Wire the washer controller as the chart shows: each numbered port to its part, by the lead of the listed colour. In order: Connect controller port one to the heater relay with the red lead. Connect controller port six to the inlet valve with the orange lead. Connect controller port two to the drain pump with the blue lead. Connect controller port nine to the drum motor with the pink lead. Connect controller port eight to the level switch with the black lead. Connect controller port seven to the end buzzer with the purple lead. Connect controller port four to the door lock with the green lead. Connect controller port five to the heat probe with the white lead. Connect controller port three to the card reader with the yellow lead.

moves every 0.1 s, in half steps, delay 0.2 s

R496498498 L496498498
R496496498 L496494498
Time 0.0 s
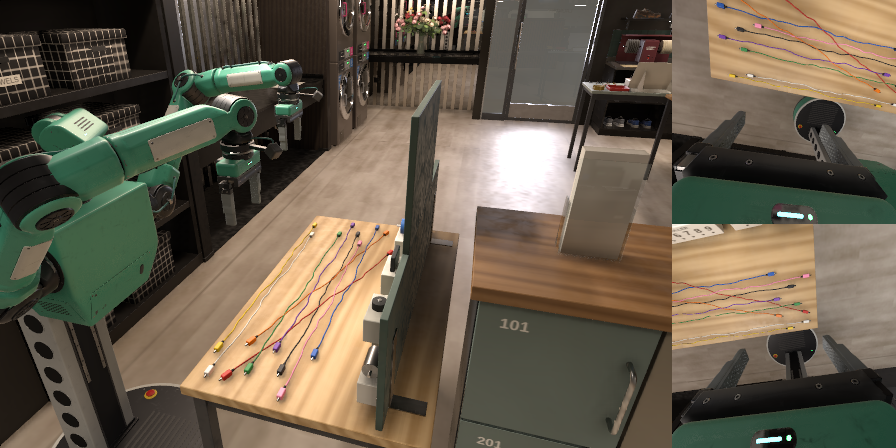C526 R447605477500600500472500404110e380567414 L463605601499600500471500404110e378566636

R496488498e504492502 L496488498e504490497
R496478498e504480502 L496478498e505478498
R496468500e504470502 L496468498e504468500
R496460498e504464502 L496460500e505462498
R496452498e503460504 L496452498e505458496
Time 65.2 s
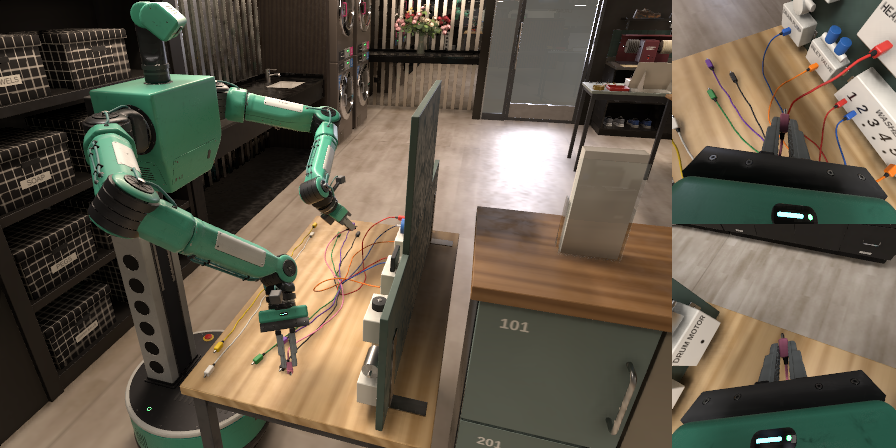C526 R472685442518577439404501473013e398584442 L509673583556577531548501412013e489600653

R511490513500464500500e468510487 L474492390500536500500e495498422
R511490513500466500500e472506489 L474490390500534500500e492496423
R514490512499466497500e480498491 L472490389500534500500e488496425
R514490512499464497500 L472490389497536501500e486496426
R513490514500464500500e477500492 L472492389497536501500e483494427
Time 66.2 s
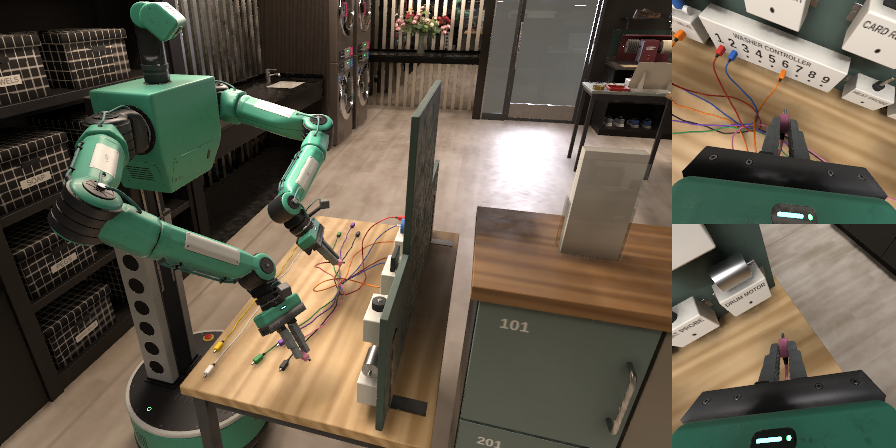C526 R480681447552576462441500420013e383585436 L496670522564577491485501401013e482598613

R527502508500466500500e502508501 L543550446500516500500
R542518502500472500500e517522507 L557560467498510499500
R553532495500480500500 L560562478498506499500
R560542487500488500500 L562562486498504499500
R561544485500492500500 L560562487
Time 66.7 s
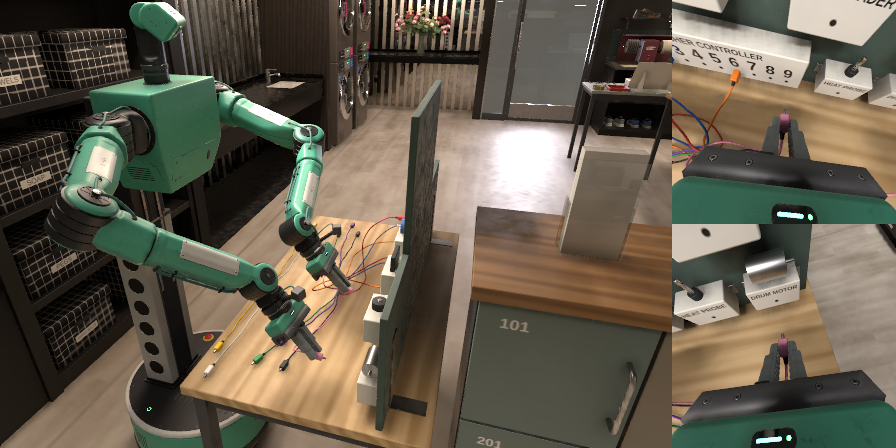C526 R490685447560577478465500406013e385588437 L507684507561577482471500404013e475605603

R551536487 L550552491500502500500
R535526490499498497500 L535536494
R517512493 L520518502
L506506506498500499500
hold
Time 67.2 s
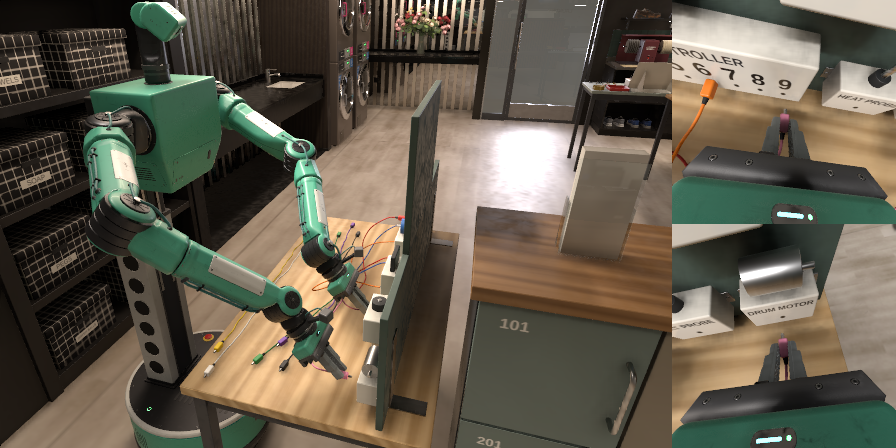C526 R502695444562576480469500405013e396594443 L519696503561577481470500405013e468614597

hold
hold
hold
hold
hold
hold
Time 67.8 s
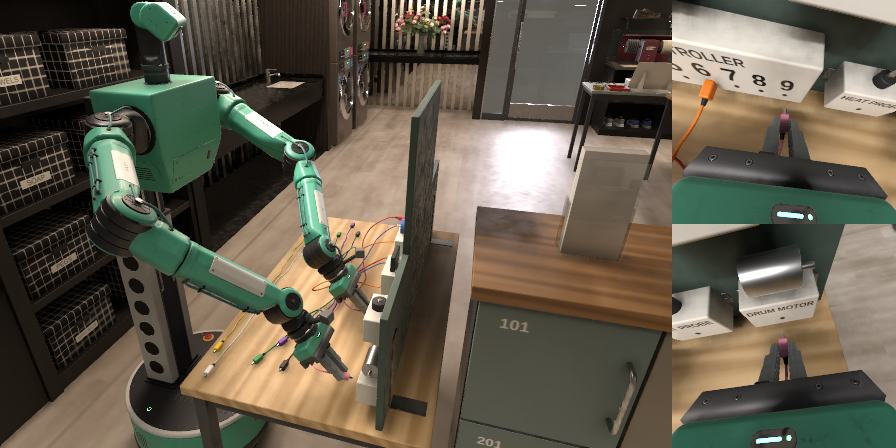C526 R502694444562576480469500405013e396594443 L519696503561577480469500405013e468614598

R512490495501498503500 L512488507499502497500
R524486486500496504500e527490513 L523482508499504497500
R527486488501496503500 L527484505499504497500
R521494491 L523492499
R519496494 L518496496
R518498496 L518496496
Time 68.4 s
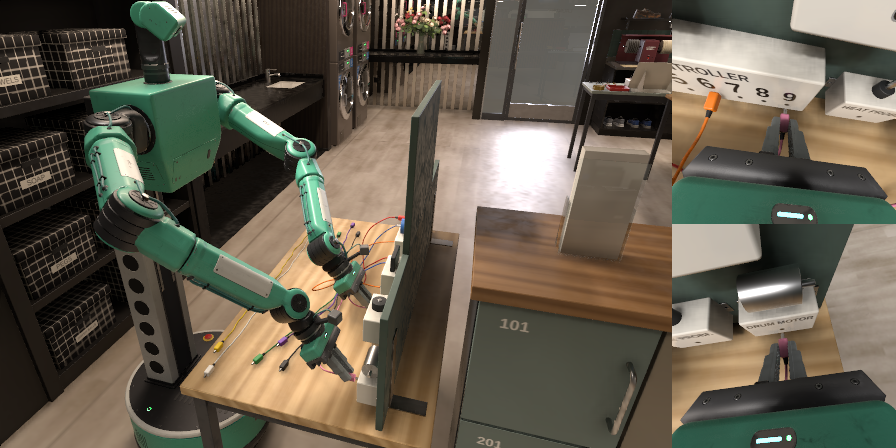C526 R507693441560578482471500404013e400592445 L524694504562576479467500405013e469613598

R523498495498500499500 L523498496
R529498493e522512514 L527498496
R526498494 L525498496
hold
R511498497 L509498500e499494497
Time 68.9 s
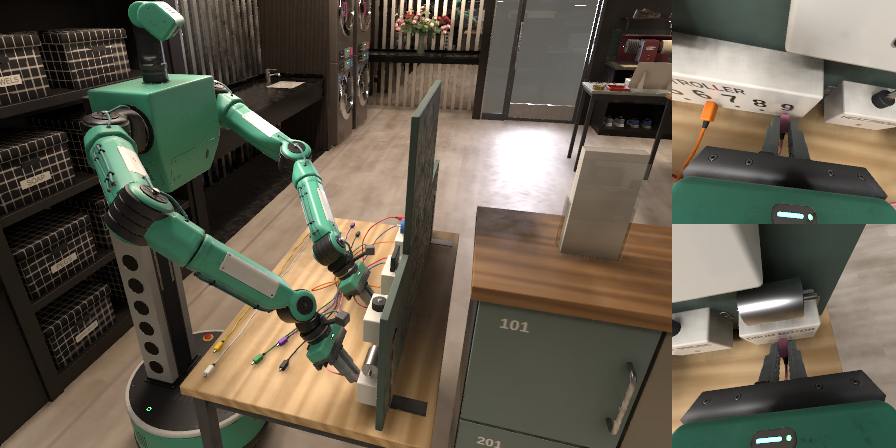C526 R509693440559579482471500404013e404592447 L526694502561577479467500405013e466614595

R504498500e487514495 L503498504
R501496503 L498498504
R499496502 L497498505
R501496503
hold
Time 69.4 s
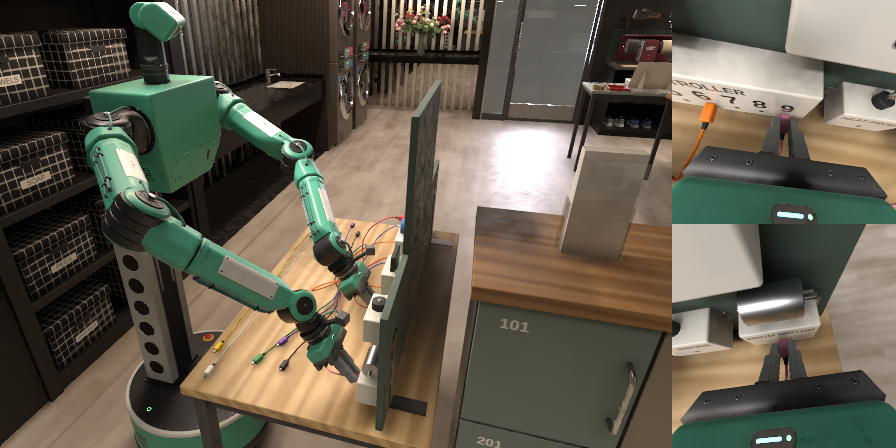C526 R509693440560578482471500404013e402594445 L526694503562576479467500405013e468613596

hold
R501496503500500500515 L500498504500500500515
hold
hold
hold
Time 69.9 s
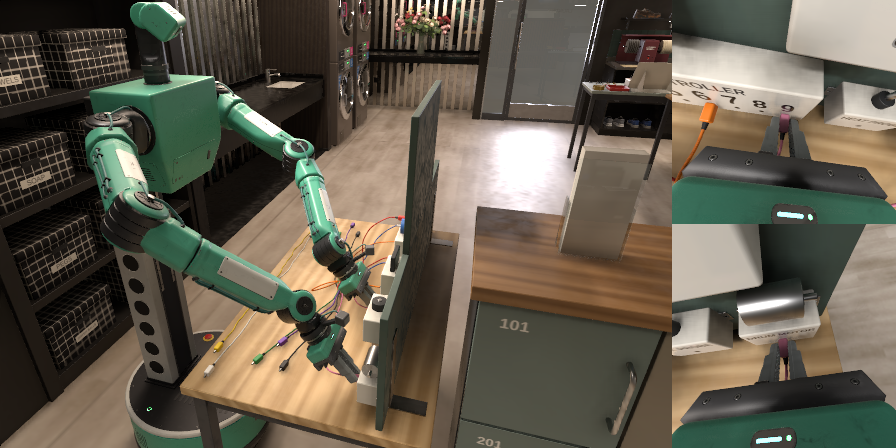C526 R509692440560578482471500404028e402593445 L526694503562575478467500406028e468613597

hold
hold
R489488508 L485486506
R475472512 L468466512
R456454517 L449446522500498500500
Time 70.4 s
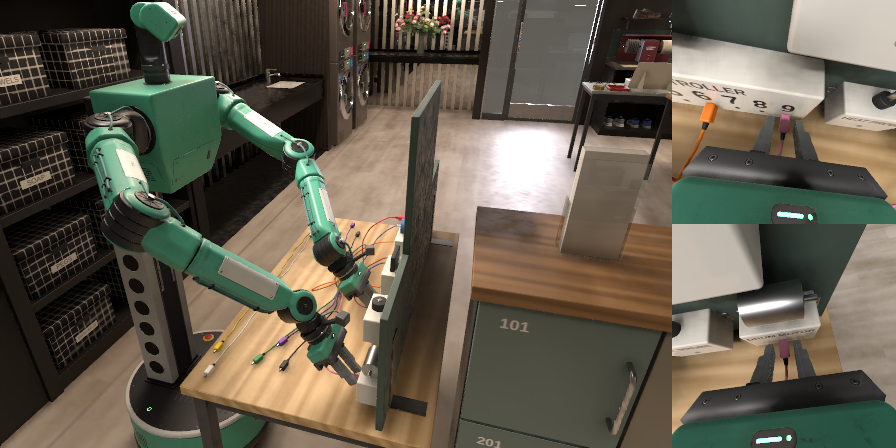C526 R509692440560578482471500404028e401593445 L526694503562576478467500406028e469612597

R439442524498502499500 L433432532500496500500e540456540
R430438528500508500500 L421430541500490500500e534454537
R426440530500514500500 L418436551500484500500e527462533
R430452532500520500500 L423446563499480502500e524472531
R439464533500528500500 L430448574499476502500e521478532
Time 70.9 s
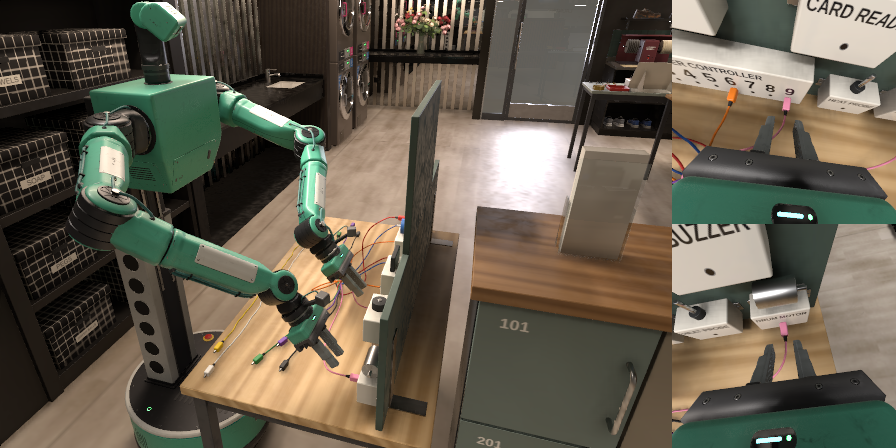C526 R495679445560577479467500405028e384586437 L510679510563575481472500404028e479601608

R451476530500532500500 L447458589500470500500e520486538
R463488526500532500500 L473474604500464500500e520494547
R471498520499534502500 L499492615502462501500e519502556
R476502519499534502500 L515502618502462501500e518506562
R479504518498534499500 L523508620500460500500e517510569
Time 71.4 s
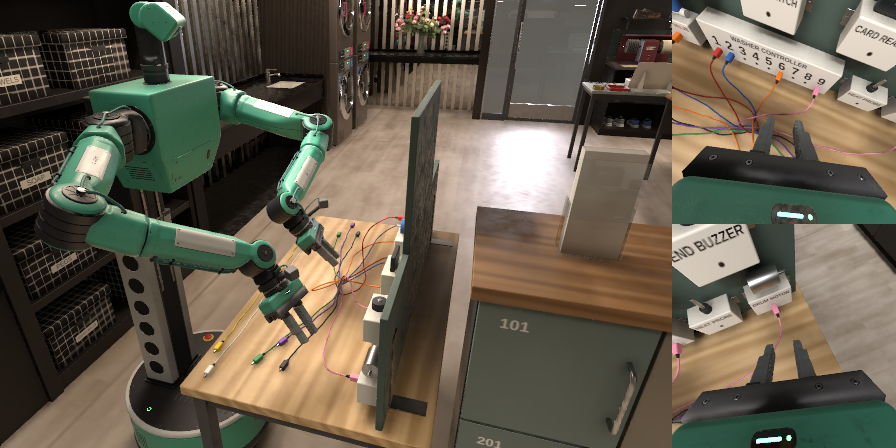C526 R482673452553577464444500417028e379587436 L497668533566575497497499400028e485597621

R481506517498532499500 L526508619500460500500e514510569
R481508517499532502500 L526508619500462500500e512512575
R484508516499534502500 L526508619499462502500e509510576
R486508517500534500500 L524510618501462503500e505510574
R486510517498534499500 L524508618502462501500e503508574
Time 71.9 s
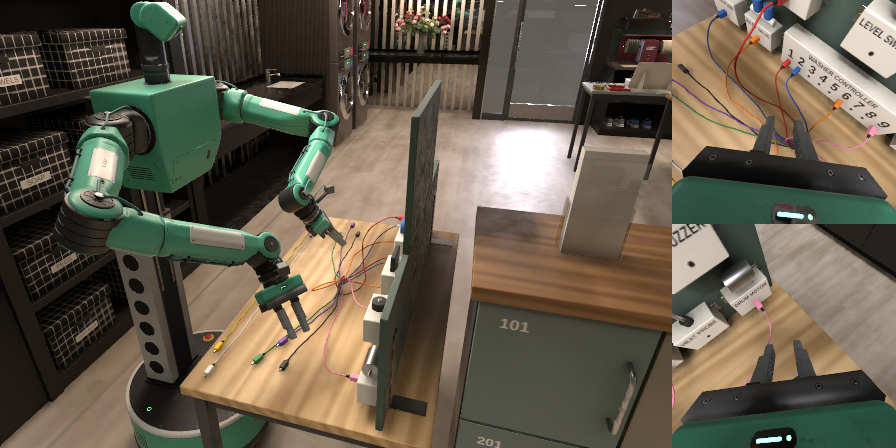C526 R477675456539577450421500438028e387591438 L503670563562576520531499405028e489600641

R484510516497534501500 L523508617500462500500e499508577
R484510516499534502500 L524508615500462500500e496506578
R486508517500532500500 L524508615500462500500e494504574
R486510517498532499500 L524508615500462500500e491502575
R486510517498534499500 L522508614500462500500e488502573
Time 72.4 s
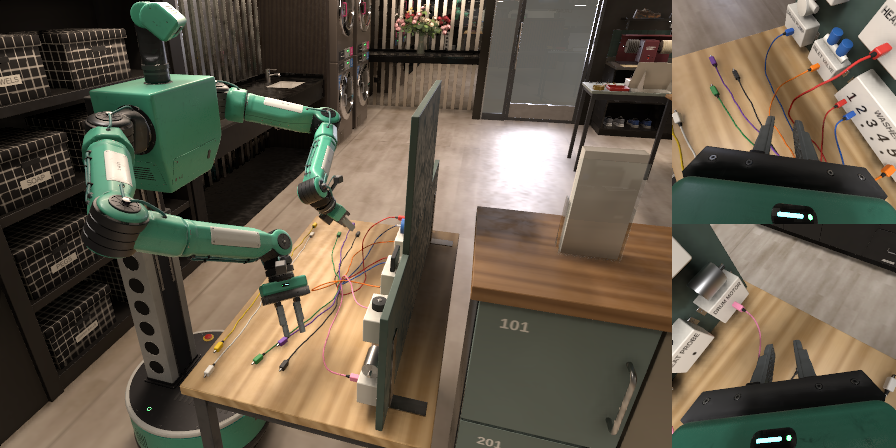C526 R473678460521577440406499466028e395596443 L510673594551576540562500421028e488601663

R486512517500534500500 L522508614500464500500e485500574
R486514517499534502500 L520516609500464500500e483504564
R485518519499534502500 L518530601500464500500e483510552
R485526519500532500500 L511550579500466500500
R484538516498532499500 L505570553500472500500
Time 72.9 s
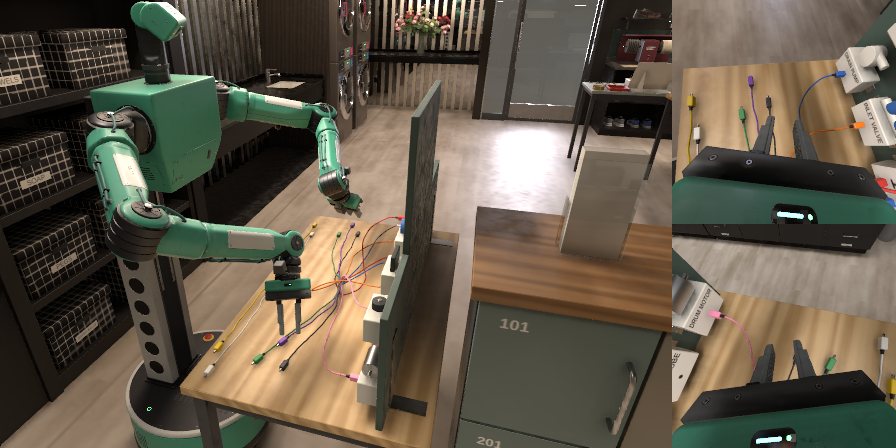C526 R470682465501577436400499497028e403602448 L516677624534577554585500447028e484602681

R485546515500528500500 L501574532500480500500
R489544512500522500500 L498566520500484500500
R492532507500514500500 L498544512500490500500
R495514504 L497518505
hold
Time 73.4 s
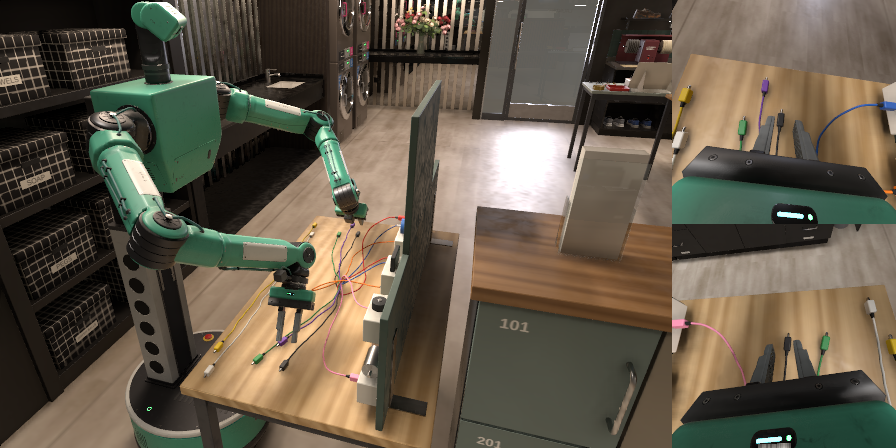C526 R467693468485576437402499522028e407610453 L518695635521577561594501467028e481611682

hold
hold
hold
hold
L498498499
hold
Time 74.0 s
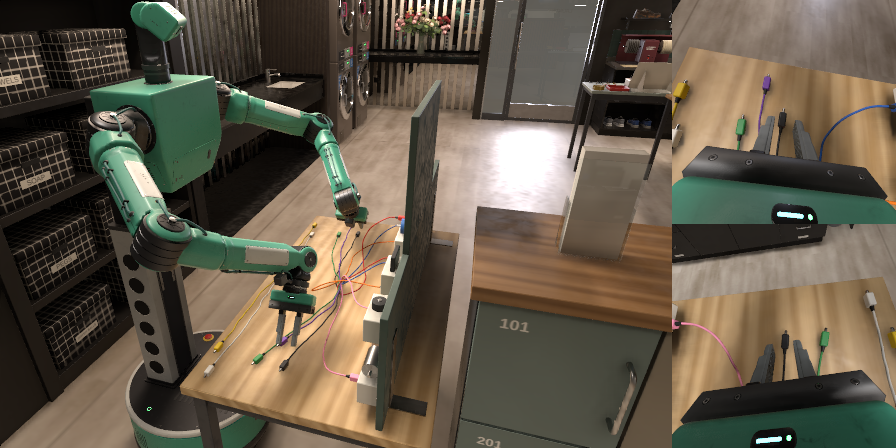C526 R466694469485577438403499523028e407610454 L518696635521577561594500467028e481612682

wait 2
R495514493 L499514506e502502492
R493530485499502497500 L501528514501498498500
R491542479 L504538518
R494542478 L504540518
R494536485500502500500 L503534515
